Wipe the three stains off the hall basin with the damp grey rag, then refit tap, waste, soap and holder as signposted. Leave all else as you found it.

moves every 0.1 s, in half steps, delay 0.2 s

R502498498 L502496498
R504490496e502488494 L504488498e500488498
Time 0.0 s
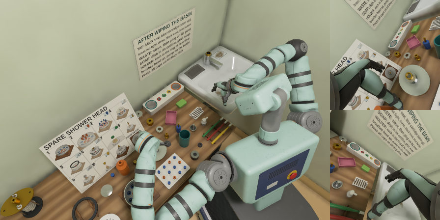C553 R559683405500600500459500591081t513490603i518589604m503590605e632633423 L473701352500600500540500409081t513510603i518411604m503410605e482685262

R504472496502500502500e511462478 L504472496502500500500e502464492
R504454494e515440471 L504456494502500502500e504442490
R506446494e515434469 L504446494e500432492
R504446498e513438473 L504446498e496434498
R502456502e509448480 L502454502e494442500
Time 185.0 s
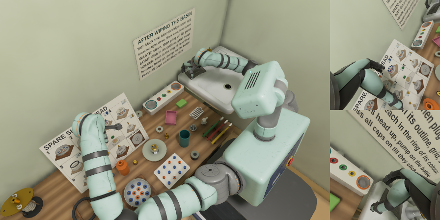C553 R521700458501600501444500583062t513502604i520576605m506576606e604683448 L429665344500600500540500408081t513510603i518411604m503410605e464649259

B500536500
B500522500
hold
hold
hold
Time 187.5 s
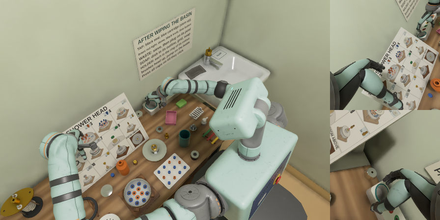C553 R475716420501600500408501539062t513502604i520576605m506576606e568693425 L418665333500600500540500408081t513510603i518411604m503410605e452649248

R428524499500456504500
R442526499500464502500
R458526500500472502500
R478522501500484504500
R494514502502494504500
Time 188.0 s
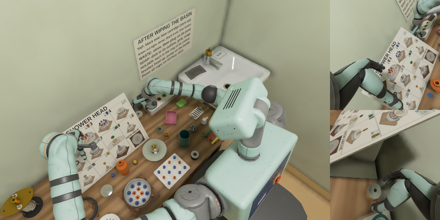C553 R456724419501600499400501499062t513502604i520576605m506576606e552690415 L418665333500600500540500408081t513510603i518411604m503410605e452649248

R502506500
R504500500500500500500
hold
R502496500
hold
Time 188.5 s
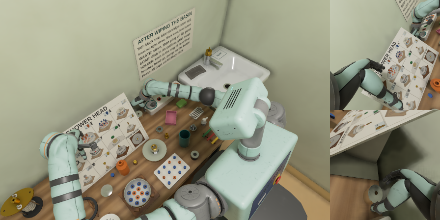C553 R454727419500600500400500494062t513502604i520576605m506576606e549690411 L418665333500600500540500408081t513510603i518411604m503410605e452649248

hold
R502510500
R500526500
R500532500
R502528498
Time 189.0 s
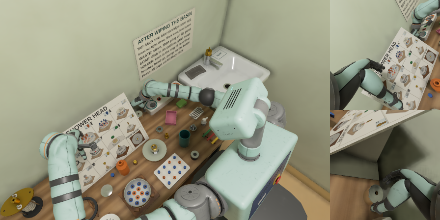C553 R453731420500600500400500494062t513502604i520576605m506576606e548691410 L418665333500600500540500408081t513510603i518411604m503410605e452649248

R504520498
R504512500
R504504500
hold
hold
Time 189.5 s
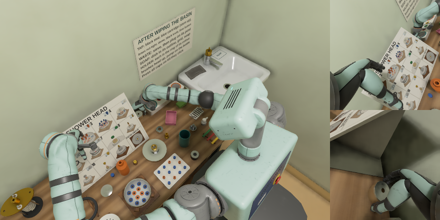C553 R453736420500600500400500494062t513502604i520576605m506576606e548693409 L418665333500600500540500408081t513510603i518411604m503410605e452649248

hold
R504496498
R504496496
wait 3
Rt500506500i500495500m500495500
hold
Rt500506500i500495500m500495500
Rt500505500i500495500m500495500
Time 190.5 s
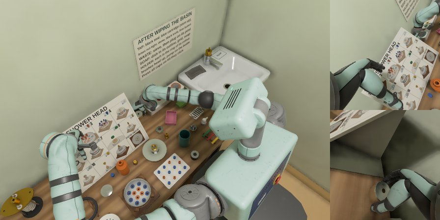C553 R453736419500600500400500494057t513505604i520574605m506574606e548693409 L418665333500600500540500408081t513510603i518411604m503410605e452649248

Rt500505500i500495500m500495500
Rt500505500i500495500m500495500
Rt500504500i500495500m500494499
Rt500501500i500499500m500499499
Rt500508500i499497500m500497499
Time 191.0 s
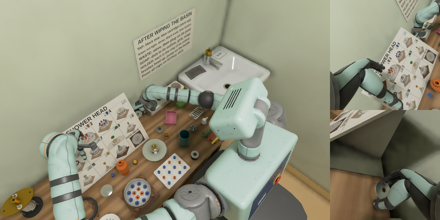C553 R453736419500600500400500494044t513510604i520567605m506567606e548693409 L418665333500600500540500408081t513510603i518411604m503410605e452649248

Rt501516498i499494499m499494498
Rt501520497i499491499m499491498
hold
Rt501520496i499489498m500489498
hold
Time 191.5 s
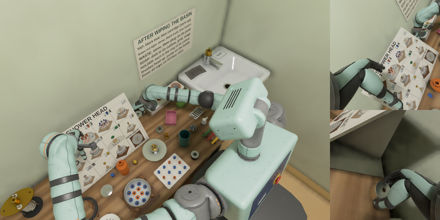C553 R453736419500600500400500494042t513512605i520567605m505566605e548693409 L418665333500600500540500408081t513510603i518411604m503410605e452649248

hold
R506470500i499490499m500490498
R512442503
R532422509500506500500
R555412518500512500500
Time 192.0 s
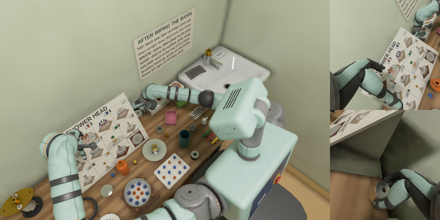C553 R453731420500600500400500494041t512512605i520566605m505566605e549691411 L418665333500600500540500408081t513510603i518411604m503410605e452649248

R579418529500516500500
R593428534498518500500
R600436536498520500500
R604446539498522498500
R604454541498522498500
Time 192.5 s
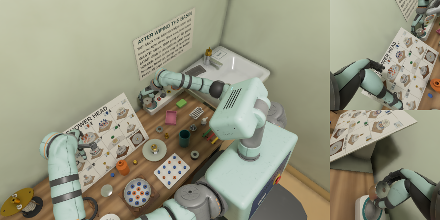C553 R474710427499600500400499509041t512513605i520566605m505566605e567690426 L418665333500600500540500408081t513510603i518411604m503410605e452649248

R600458538500520498500
R585466532500516498500
R567474525498514498500
R545482516498510498500
R526490509
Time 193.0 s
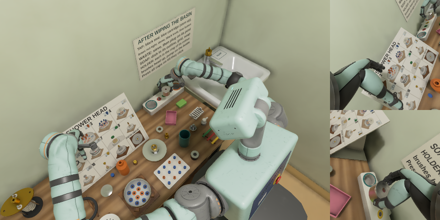C553 R498701436499600500404499527041t512513605i520566605m505566605e588685435 L418665333500600500540500408081t513510603i518411604m503410605e452649248

R512494505500502500500
hold
hold
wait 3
R502498500
hold
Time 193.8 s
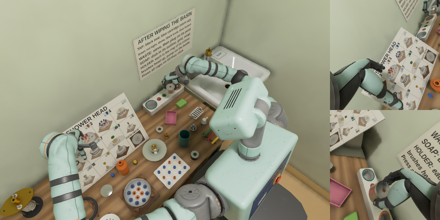C553 R501700438500600500404500529041t512513605i520566605m505566605e591685436 L418665333500600500540500408081t513510603i518411604m503410605e452649248

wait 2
B499497500
B497487500
B494473501
B491460502
R514498507 B488451502
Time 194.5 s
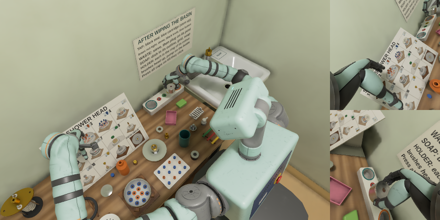C553 R503700439501600500404500529041t512513605i520566605m505566605e593685437 L420666334501600500540500408081t513510603i518411604m503410605e454649250

B487445501
B487442501
B487444502
B489451502
B491460501
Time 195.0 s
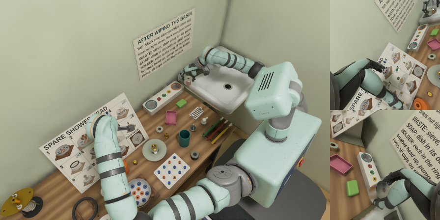C553 R529700454500600500404500528041t512513605i520566605m505566605e617685451 L447664349500600500540500409081t513510603i518411604m503410605e478649263

B493471500
B496485500
hold
hold
hold
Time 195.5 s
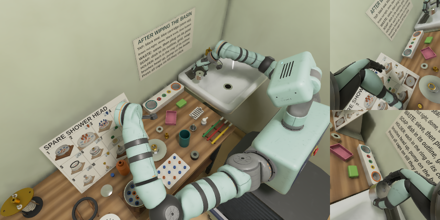C553 R544700463499600499404500528041t512513605i520566605m505566605e633685461 L462664358499600500541500409081t513510603i518411604m503410605e495649273

hold
hold
hold
hold
hold
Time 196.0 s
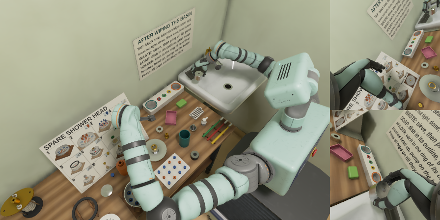C553 R543700463500600500404500528041t512513605i520566605m505566605e633685461 L461664357500600500541500409081t513510603i518411604m503410605e495649272

R506476508500502500500
R513456523500504500500
R524450549500508500500
R533448576500514500500
R538454594500518500500
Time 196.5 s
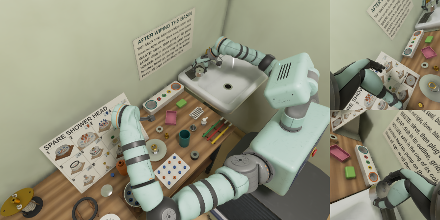C553 R545693468500600500405500531041t512513605i520566605m505566605e634680462 L461665357500600500541500409081t513510603i518411604m503410605e495649272

R540462602500520500500
R541468604502520500500
R543470604502520500500
R544474602502520500500
R540478598502518500500
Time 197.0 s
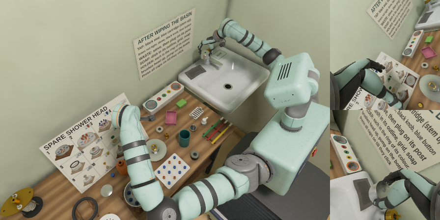C553 R555683496500600499412500548041t512513605i520566605m505566605e638672464 L461665357500600500541500409081t513510603i518411604m503410605e495649272

R532484582502516500500
R523492559502512500500
R514498535502508500500
R509502516
R506502506502502498500
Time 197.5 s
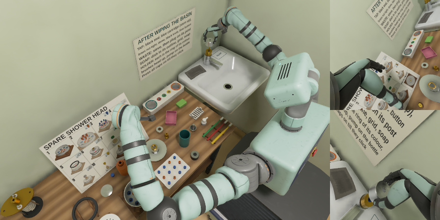C553 R563680516500600499419500559041t512513605i520566605m505566605e635668464 L461665357500600500541500409081t513510603i518411604m503410605e495649272

hold
R502498498
hold
hold
hold
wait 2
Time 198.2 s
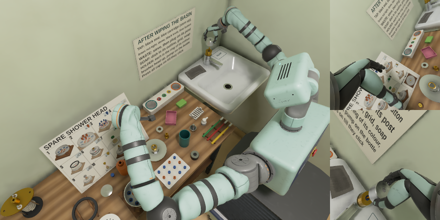C553 R563681517501600500419501559041t512513605i520566605m505566605e635668464 L461665357500600500541500409081t513510603i518411604m503410605e495649272

hold
R504516496502500502500
R504534496504500502500
R504540496504500500500
R504540496504500500500
R504536496
R504530496
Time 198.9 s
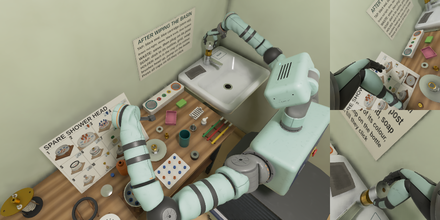C553 R564689516500600502419499559041t512513605i520566605m505566605e638672464 L461665357500600500541500409081t513510603i518411604m503410605e495649272

R504526498
R502518498
R500508498
hold
hold
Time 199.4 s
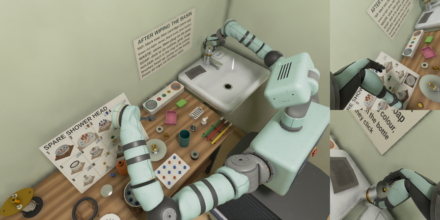C553 R564697516500600503419498559041t512513605i520566605m505566606e641677463 L461665357500600500541500409081t513510603i518411604m503410605e495649272

hold
hold
R502502498t502533489i498482496m500484495
R502508498t505549476i498473492m499475490
R502512498t507552471i497470490m499472488
R502512498t508553469i497468489m499470487
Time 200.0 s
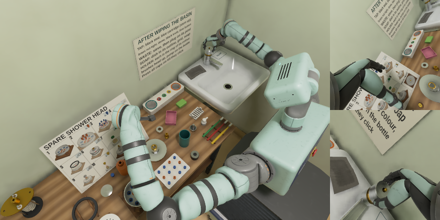C553 R564697516500600503420498559041t512513604i520566605m505566605e641678463 L461665357500600500541500409081t513510603i518411604m503410605e495649272

R502510498
R502510500
R502512500
R502518500t517552469m493469487
R502522502
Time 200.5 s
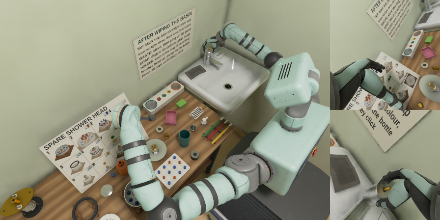C553 R564700516500600503420498559037t504515604i526563605m512566605e641679463 L461664357500600500541500409081t513510603i518411604m503410605e495649272

R504526504t523551469m495468486
R502524504
Rt518550471i490473491m505473487
hold
hold
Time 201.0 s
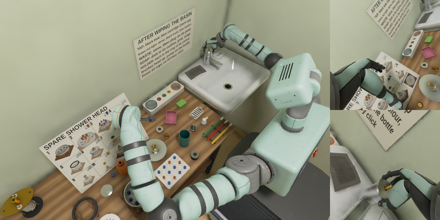C553 R564702517499600504420497559033t503518603i528564605m501562605e641680463 L461665357500600500541500409081t513510603i518411604m503410605e495649273

Rt518543474i496469489m497474489
Rt518529482i499473490m495479491
Rt515521488i497468487m498481492
Rt516522487
R498490490502500500500t517523486i495467487m503483491
